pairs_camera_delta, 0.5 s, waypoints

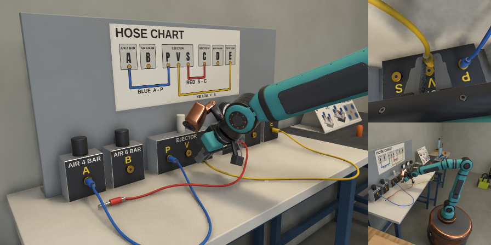R 53 107 869, -44 58 68, -76 16 -63, 14. Camera 350, -2 -98 -22

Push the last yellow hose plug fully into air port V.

position x=-2 y=+2 z=+3 rotation rx=+0.4 ry=+2.0 rz=+0.4 grip=-14
